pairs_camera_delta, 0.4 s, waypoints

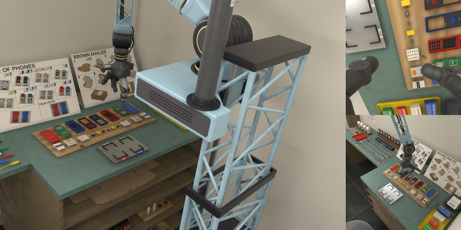R -262 -103 1763, -13 87 48, -52 -47 71, 64, tips 0 -51 175, 30 121 161, 0 36 164, -30 121 161. Camera 1022, 13 -86 -49

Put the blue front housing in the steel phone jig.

position x=-91 y=+26 z=+5 rotation rx=-3.0 ry=+24.1 rz=+13.6 grip=-27 thumb thumb_x=+0 thumb_y=+21 thumb_z=-10 index index_x=+0 index_y=+2 index_z=-2 middle middle_x=+0 middle_y=-14 middle_z=-7 ring ring_x=+0 ring_y=+2 ring_z=-2
